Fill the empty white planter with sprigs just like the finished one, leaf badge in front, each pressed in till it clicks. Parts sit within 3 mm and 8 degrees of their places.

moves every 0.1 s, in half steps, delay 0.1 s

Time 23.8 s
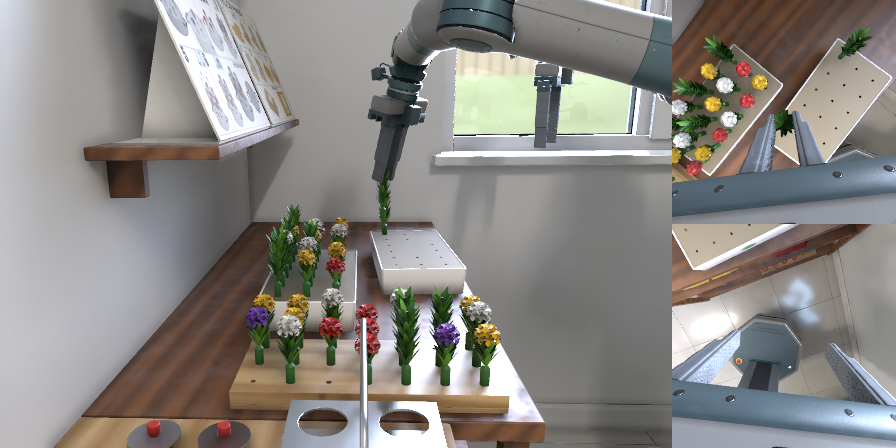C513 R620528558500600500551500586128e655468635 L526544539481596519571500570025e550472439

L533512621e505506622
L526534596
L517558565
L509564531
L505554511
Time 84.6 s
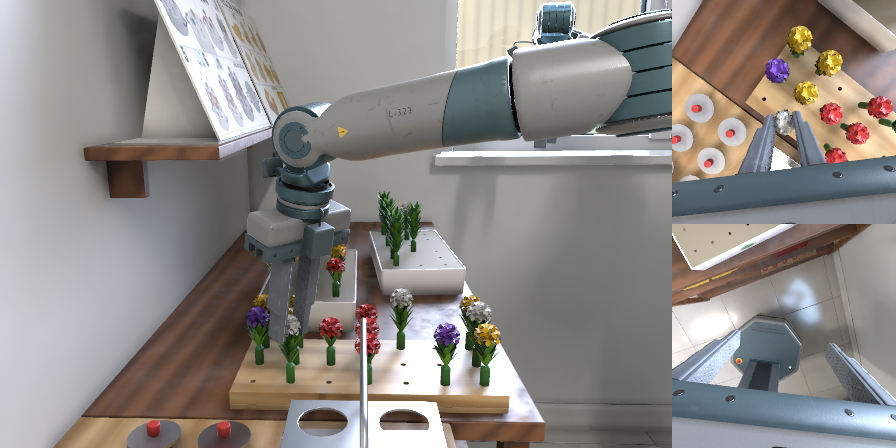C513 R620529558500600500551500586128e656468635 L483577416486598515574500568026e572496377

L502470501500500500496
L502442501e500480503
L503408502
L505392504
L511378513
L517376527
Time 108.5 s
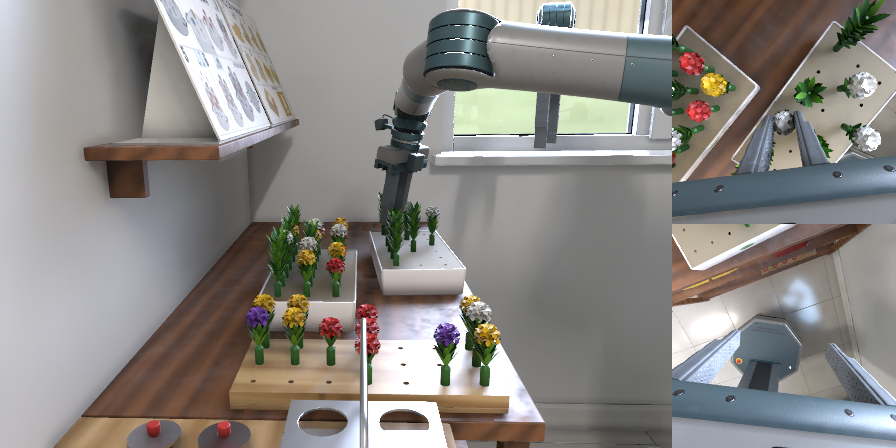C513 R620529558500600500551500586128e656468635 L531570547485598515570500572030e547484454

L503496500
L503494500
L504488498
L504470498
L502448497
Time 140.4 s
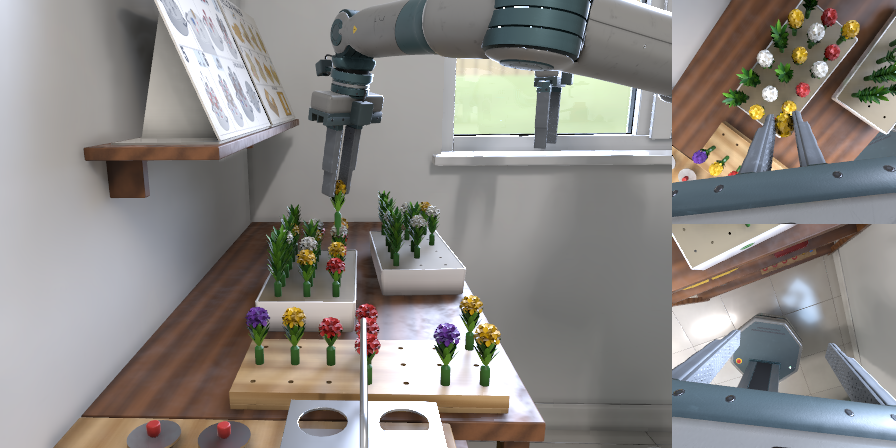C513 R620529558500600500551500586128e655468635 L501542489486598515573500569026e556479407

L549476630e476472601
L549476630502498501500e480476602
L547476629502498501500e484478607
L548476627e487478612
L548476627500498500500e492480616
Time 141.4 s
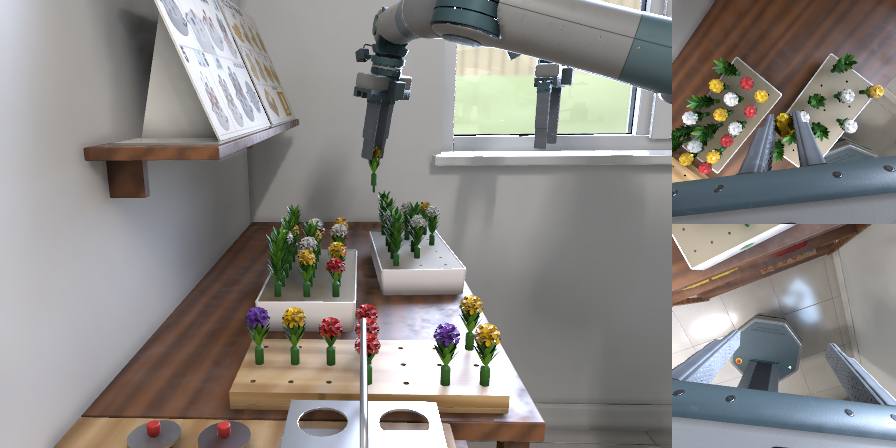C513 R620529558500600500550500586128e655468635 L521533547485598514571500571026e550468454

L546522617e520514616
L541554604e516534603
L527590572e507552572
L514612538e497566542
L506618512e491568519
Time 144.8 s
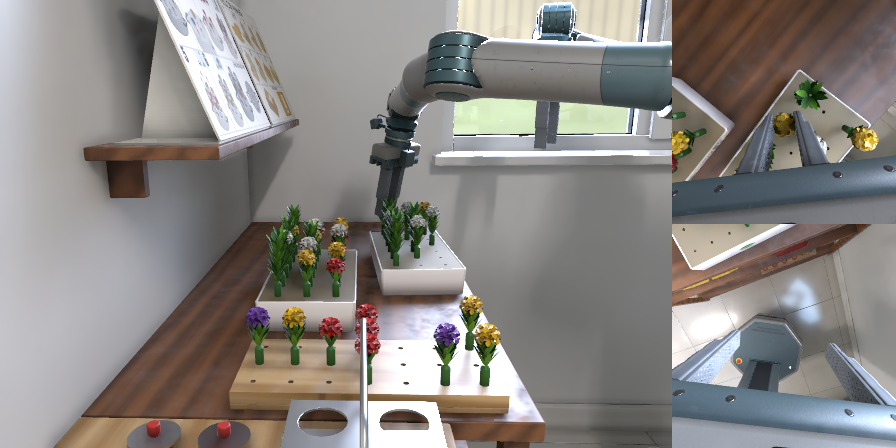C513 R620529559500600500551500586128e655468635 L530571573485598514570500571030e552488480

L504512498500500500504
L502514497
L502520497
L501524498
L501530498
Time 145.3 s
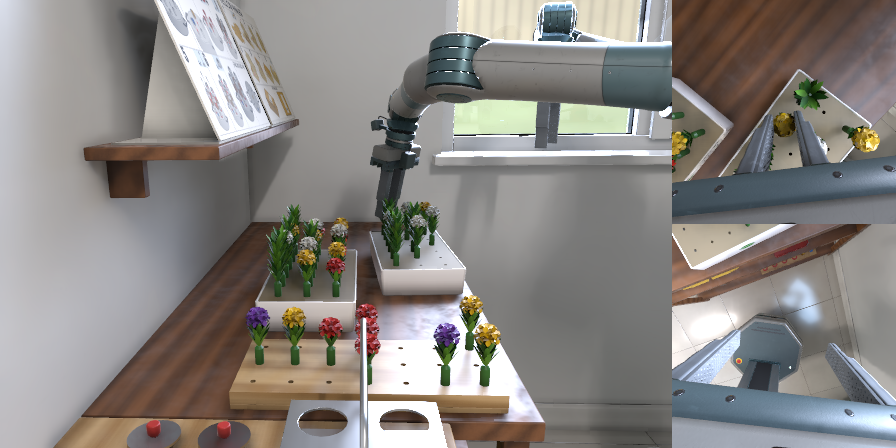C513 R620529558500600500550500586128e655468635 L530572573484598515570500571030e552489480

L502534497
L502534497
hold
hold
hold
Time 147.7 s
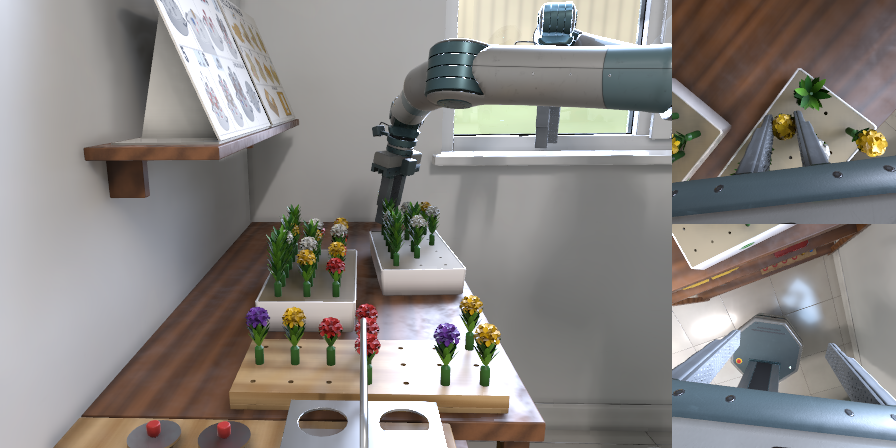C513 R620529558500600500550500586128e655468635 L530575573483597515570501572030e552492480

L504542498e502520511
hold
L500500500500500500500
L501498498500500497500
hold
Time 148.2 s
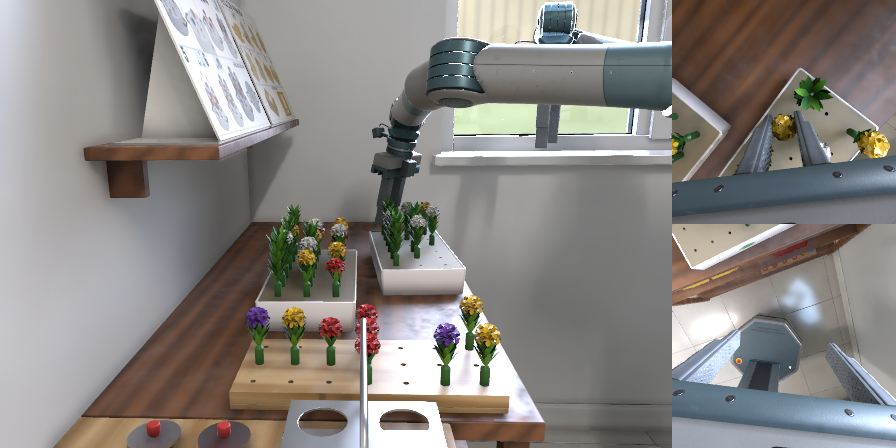C513 R620529558500600500550500586128e655468635 L530576573483597515570501572030e552491481

L504498498500500500500
hold
hold
L505496496500500500511
hold
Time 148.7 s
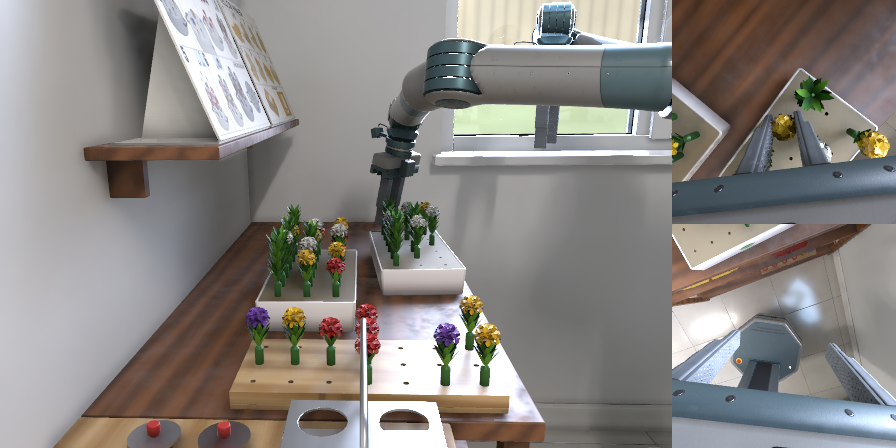C513 R620529559500600500550500586128e655467635 L530576573484598515570500572030e552491480

L502494494498500499500
L501488496
L501470496
L502448497
L501422496
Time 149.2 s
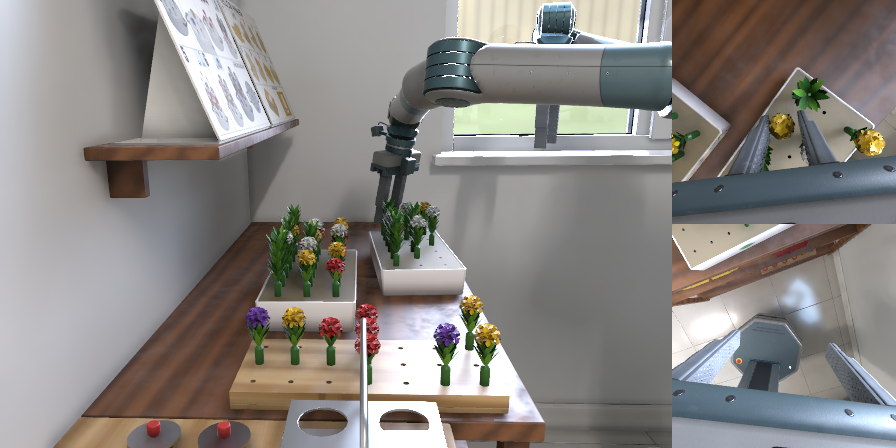C513 R620529559500600500550500586128e655467635 L530575573485598514570500571041e552490480

L498406489
L489400465
L482406437
L471432407
L467458389e485480402
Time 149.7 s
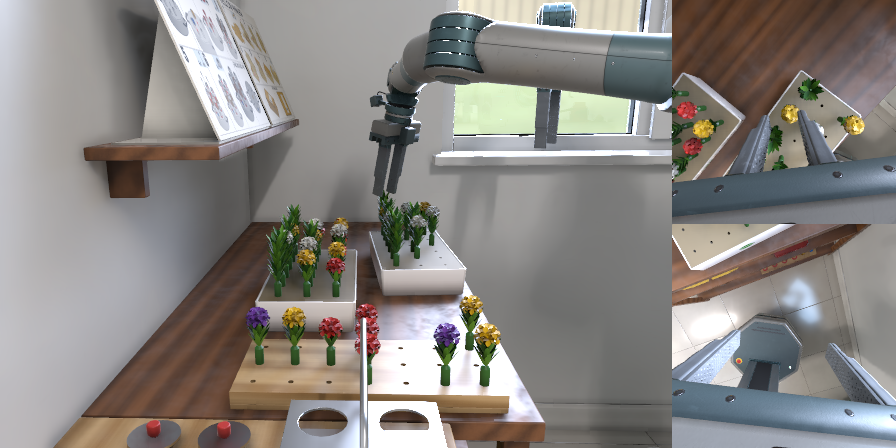C513 R620529559500600500551500586128e655467635 L529555568484598515570500571041e551481473

L462484378e486492393
L462500376498502499500e489502393
L462508376e492512392
L463512374497502498500e497514396
L465514375e500518401
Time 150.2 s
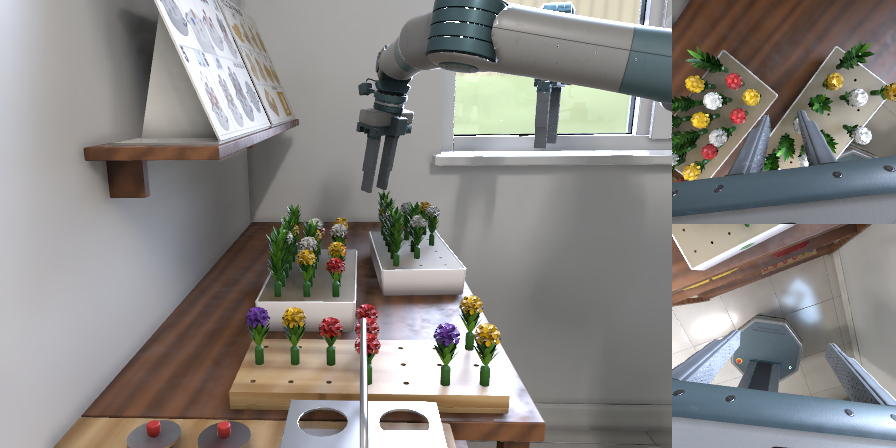C513 R620529558500600500551500586128e655468635 L520551542485598515571500571041e548478449

L464512377497502498500e506518400
L464512377e510516405
L464512377497502498500e514516406
L464510377e516516413
L464510377498502499500e520514415
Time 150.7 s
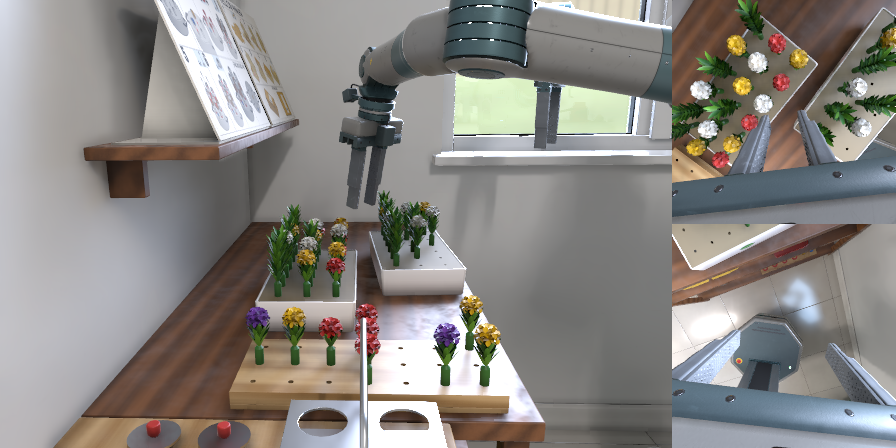C513 R620529558500600500551500586128e655468635 L512554514486598514572500570041e550481425

L464512377498502499500
L464512377498502499500
L464512377497502498500
L464510377
L464510377e528512438
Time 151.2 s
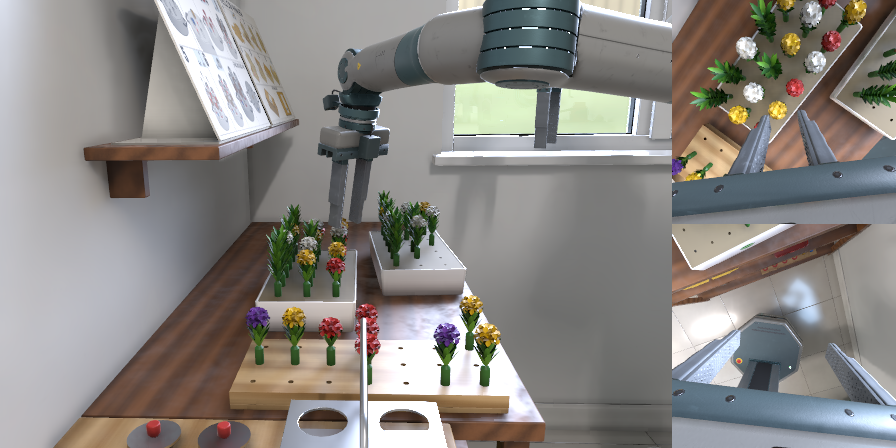C513 R620529558500600500551500586128e655468635 L503557487488598513573500569041e555485405

L464510377498502499500
L464510377
L464510377
L464510377497500500500
L462510378e519510467
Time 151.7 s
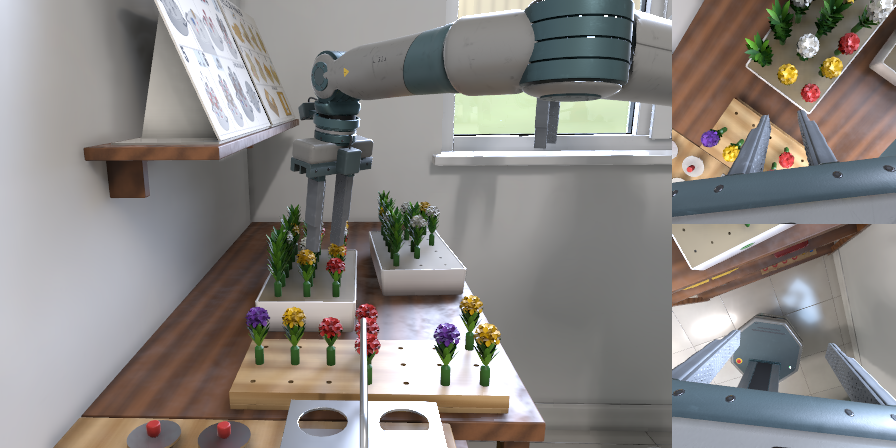C513 R620529558500600500551500586128e656468635 L494560459490599512574499568041e562489391

L464512380497502500500e518506471
L466518384498502499500
L474536407
L481552434
L492542467
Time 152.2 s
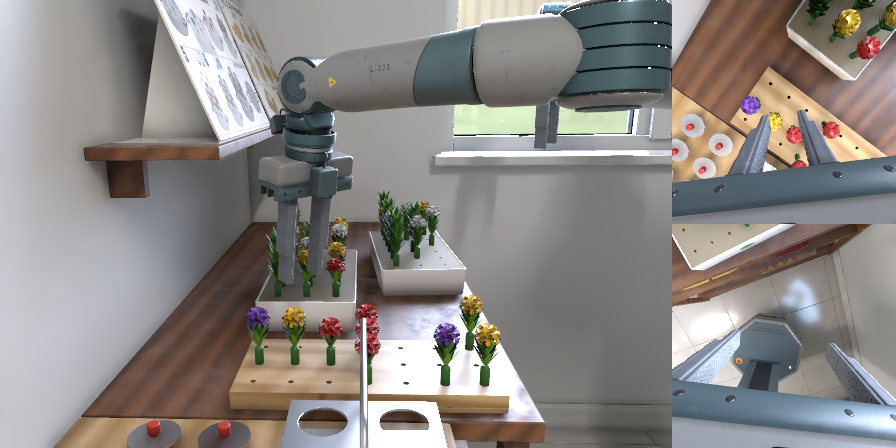C513 R620529558500600500551500586128e656468635 L486565433491599512574499567041e567492384

L498520486
hold
hold
hold
hold
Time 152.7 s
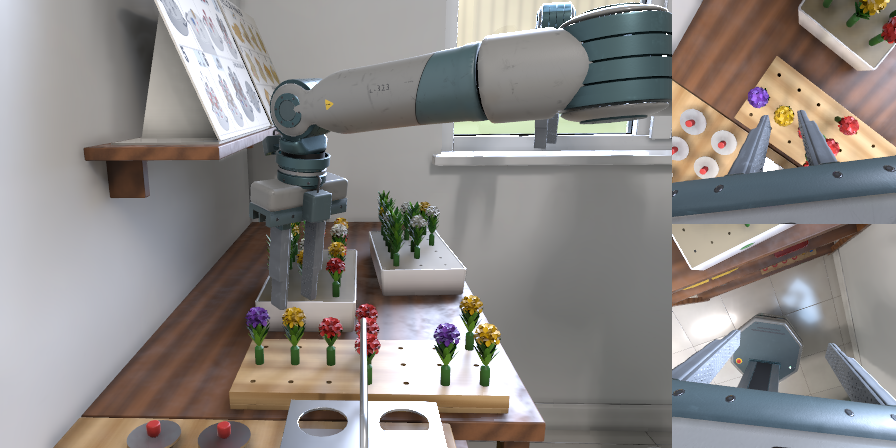C513 R620529558500600500551500586128e656468635 L485571429491599511574499567041e567494383

hold
L503496502
L504496505
hold
hold
hold
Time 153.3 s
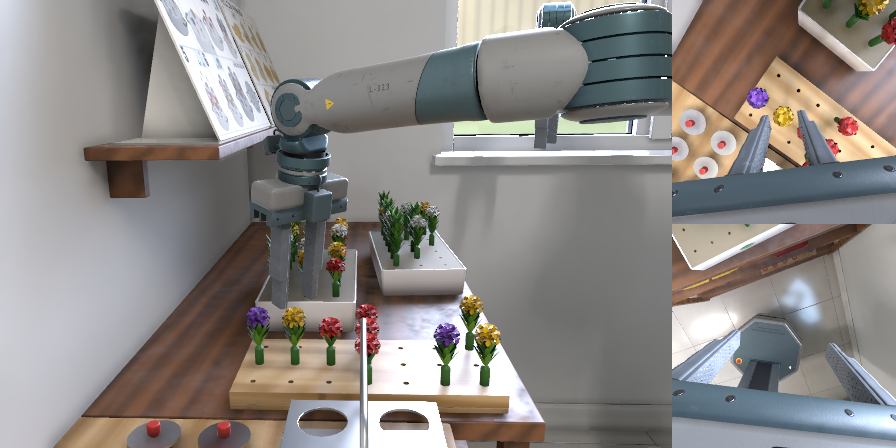C513 R620529558500600500551500586128e656468635 L485571429490599511574499567041e567494383

L502522501
L500544500
L500552500
L502540501499498502500
L503522502
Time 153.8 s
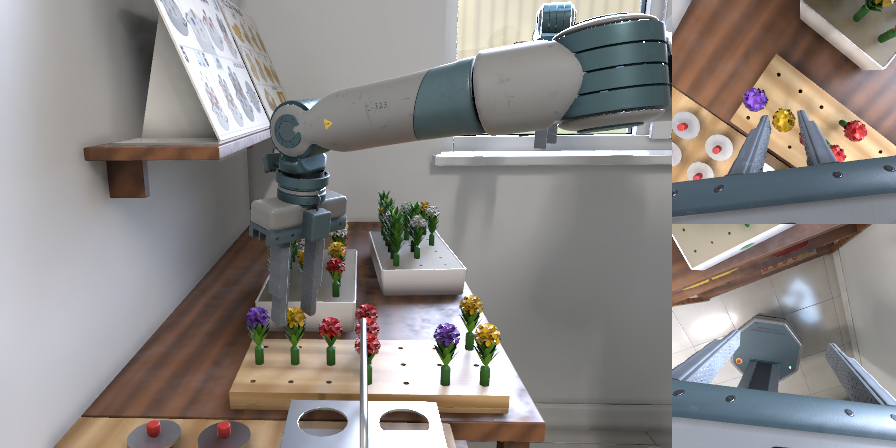C513 R620529558500600500551500586128e656468635 L484578429491599511574499567041e567496384

hold
hold
L503496500500500500483
hold
hold
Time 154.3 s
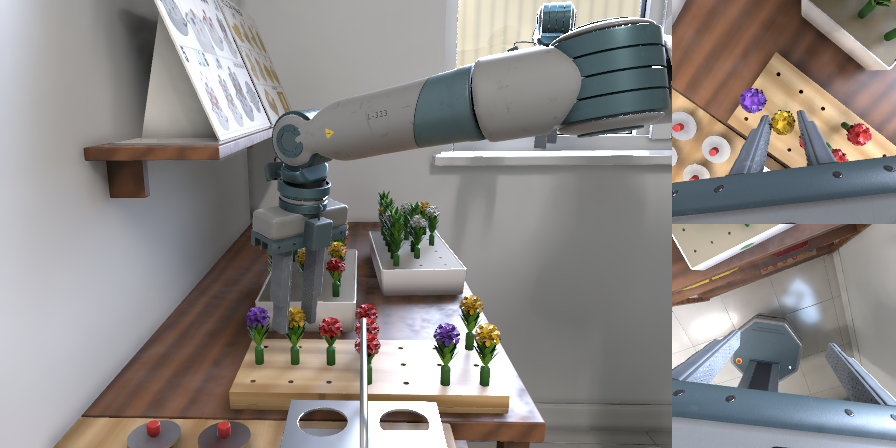C513 R620529558500600500551500586128e656468635 L484580429490599511574500568030e566497384

hold
hold
hold
L502470501500500500496
L503442502
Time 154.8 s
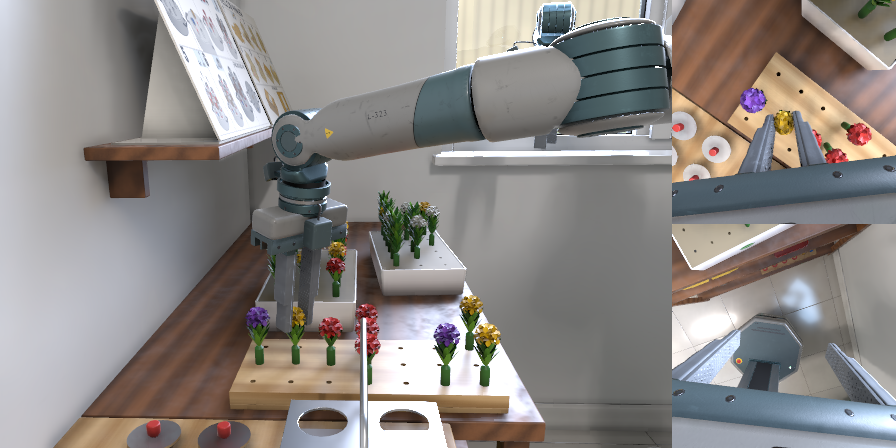C513 R620529558500600500551500586128e656468635 L484580429490599511574500568026e566497384

L506410512e502468501
L514398525
L526396549
L539406576
L547424599
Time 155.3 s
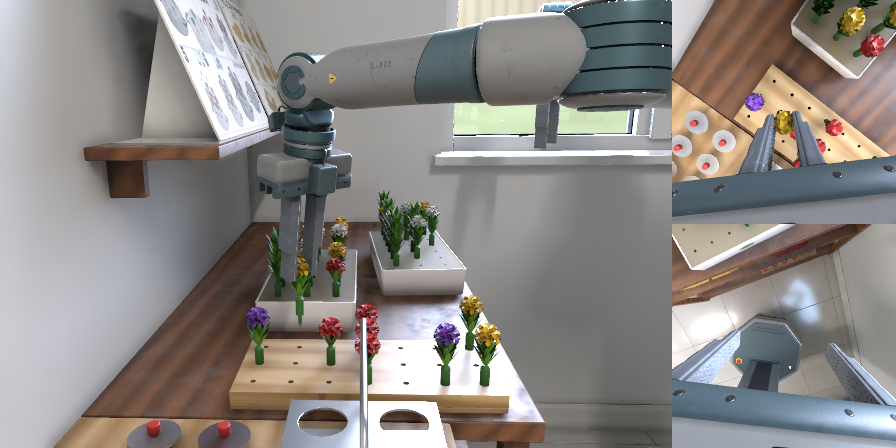C513 R620529558500600500551500586128e656468635 L487561435490599511574500568026e567491383

L555442612e483472530
L557456618
L560466621500498500500
L561470624
L561472624501498498500
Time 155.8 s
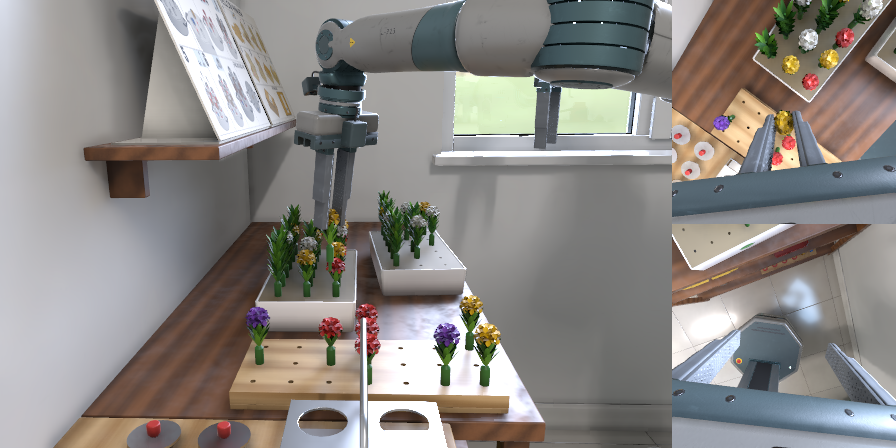C513 R620529558500600500551500586128e656468635 L498549460489599510573501568026e564485389

L559472622501498498500e468474564
L559472622e468470571
L559472622e468470578
L561472624501498498500e469474584
L561472624e471474588
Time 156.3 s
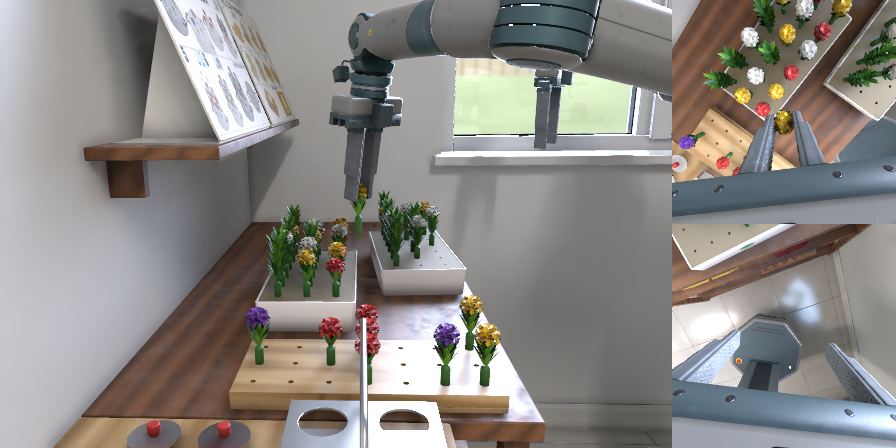C513 R620529558500600500550500586128e655468635 L511544487490599510572500569026e557480403

L559472622502498501500e473472594
L559472622502498501500e476472597
L561472624e480472602
L561470624500498500500
L559470622500498500500
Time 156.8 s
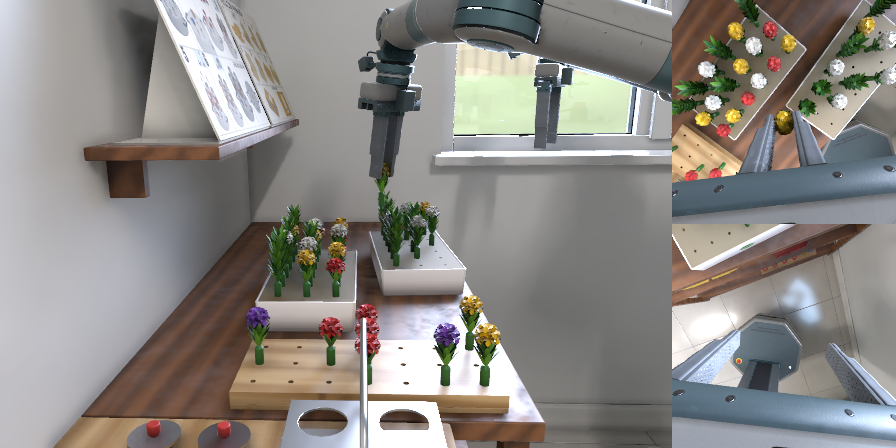C513 R620529558500600500551500586128e655468635 L524538515490599510571500570026e552473423

L559470622
L560474621503498500500e500474616
L559480622
L559490622502498501500
L557518616
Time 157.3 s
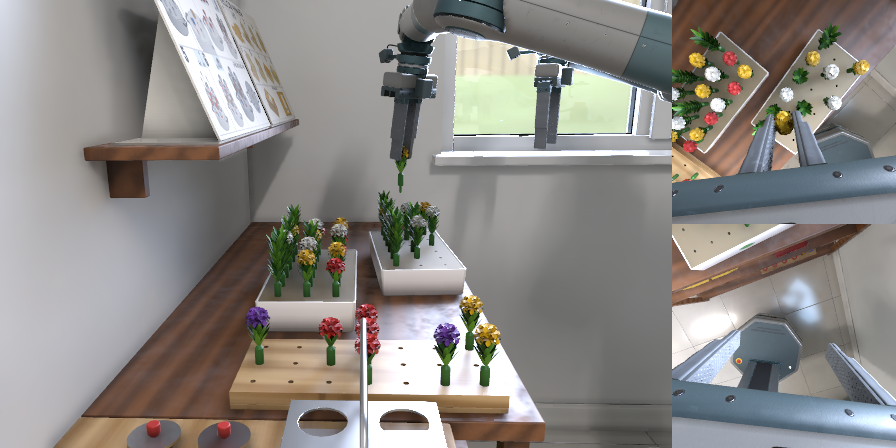C513 R620529558500600500551500586128e655468635 L536533542490599510570500572026e551467448

L550550601
L535586570e500542574
L520612537e494554545
L509618511
L504610501
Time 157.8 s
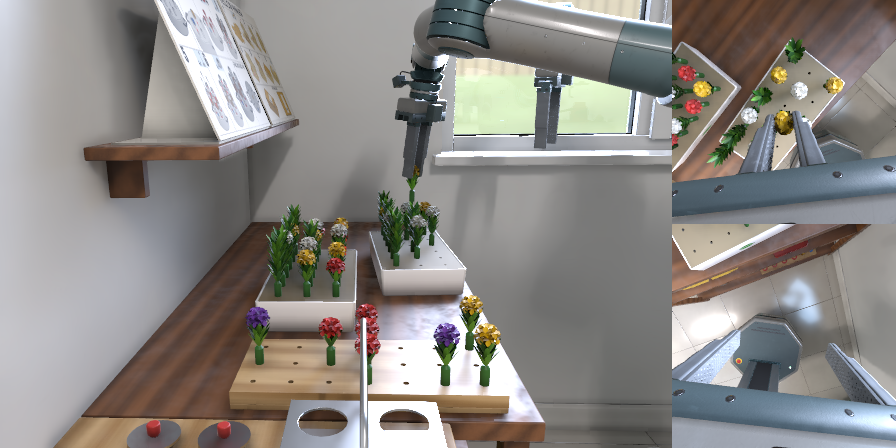C513 R620529559500600500550500586128e655468635 L545549560489599509570501572026e551472468

L501586498
L501562498
L501534498
hold
L501502498
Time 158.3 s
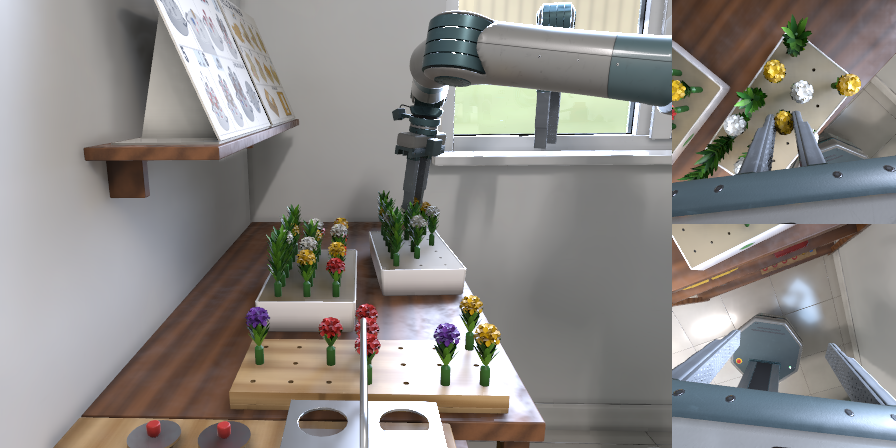C513 R620529559500600500551500586128e655468635 L545565560489599510570500572026e550482469

hold
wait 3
L502498497
L501498496
hold
hold
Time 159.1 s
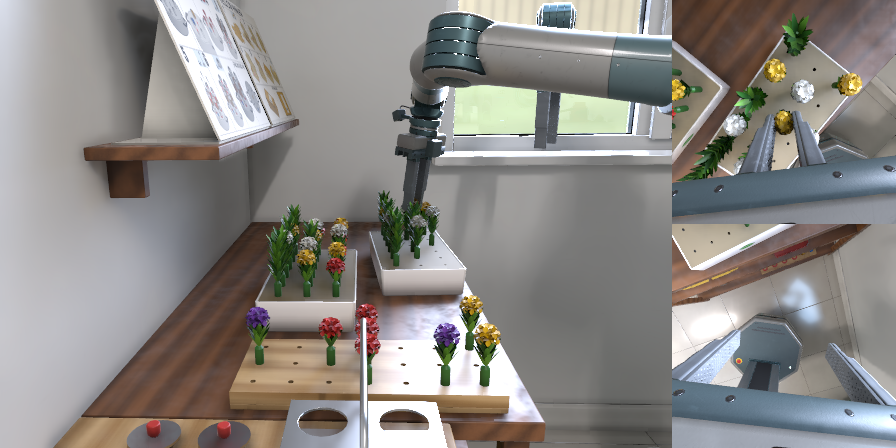C513 R620529559500600500551500586128e655468635 L544565560489599510570500572026e549483469

hold
L501498498500500500493
L501502498
L500506497
L497510498
L497512498
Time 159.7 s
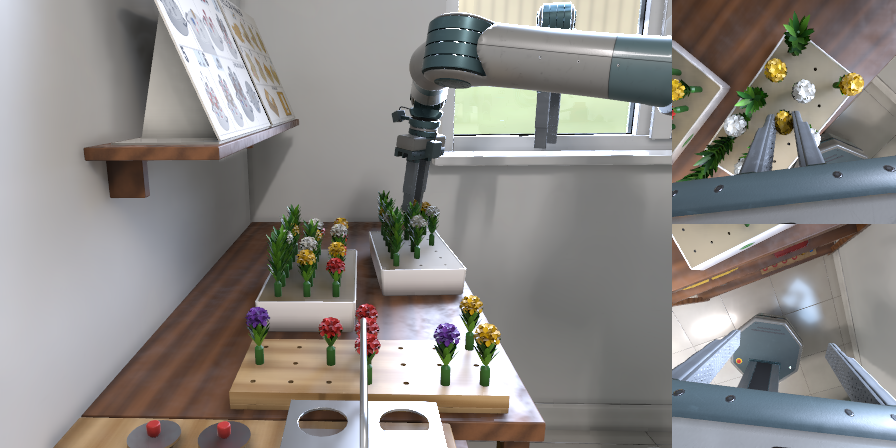C513 R620529558500600500551500586128e655468635 L544566559489599510570500572024e549483469

L500512497
L501512498
L503512500
L503512500
L501512498
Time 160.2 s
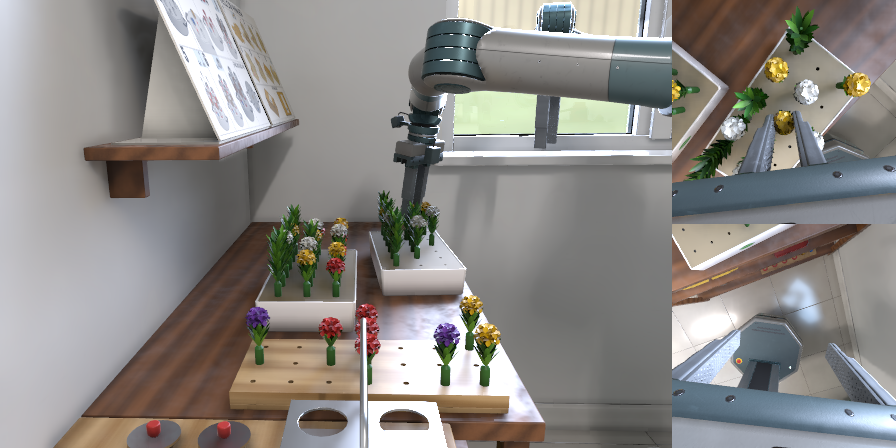C513 R620529558500600500551500586128e655468635 L544569559489599510570500572027e549485469

L501512498
L501512498
L501512498e501504506
L501512498
L503510500
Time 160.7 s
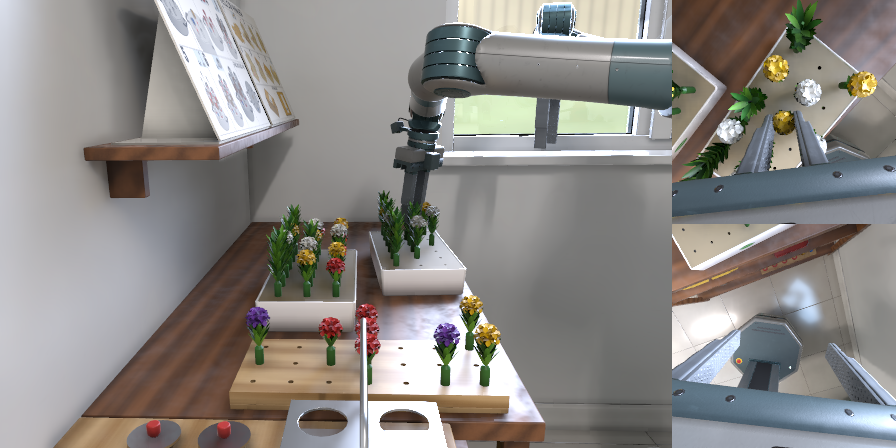C513 R620529558500600500551500586128e655468635 L544572559489599510570500572029e549487469

L503514500
L503520500
R500500500 L501524498
L501528498
L502532497
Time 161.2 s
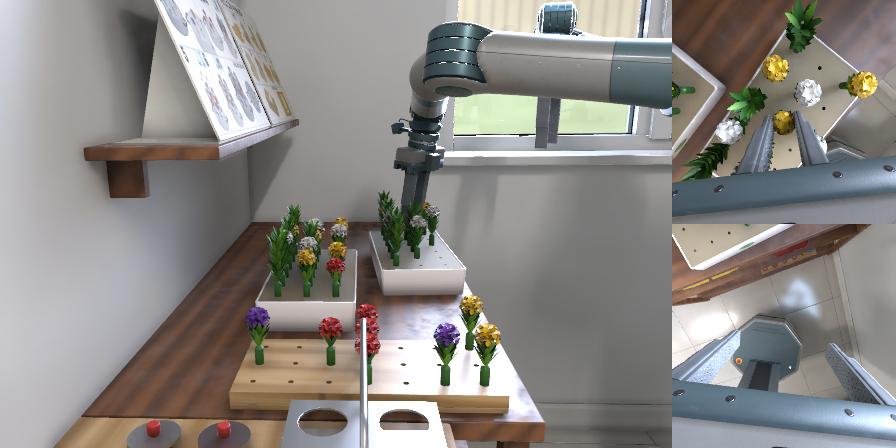C513 R620529558500600500550500586128e655468635 L544572559489599510570500572030e549487469

L502536497
L504542498
L504540498
L504536498
hold
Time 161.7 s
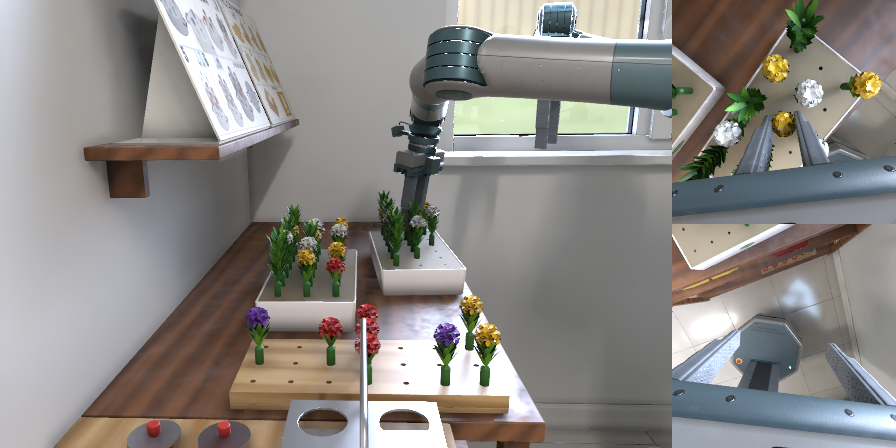C513 R620529558500600500551500586128e655468635 L544574559488599511570500572031e549488469

hold
hold
L505514496
L505502496498500499500
L507500498
hold
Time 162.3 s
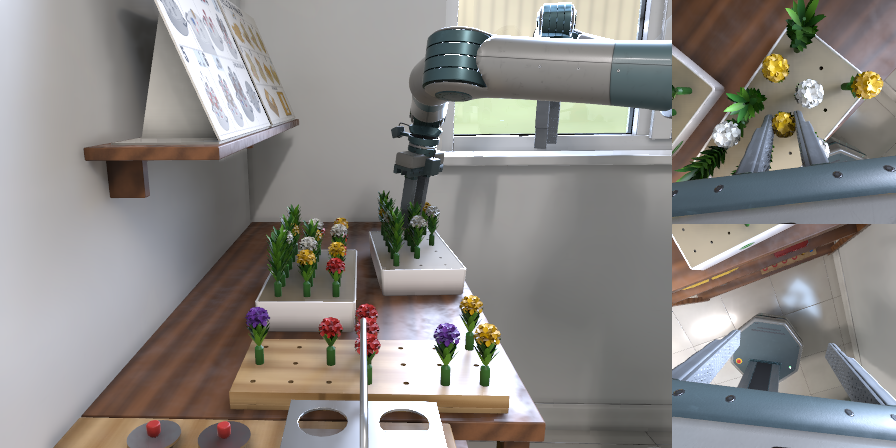C513 R620529559500600500551500586128e655468635 L543575559488599511569500572030e549488469

hold
L506498499500500500511
hold
L504494498
L502488497
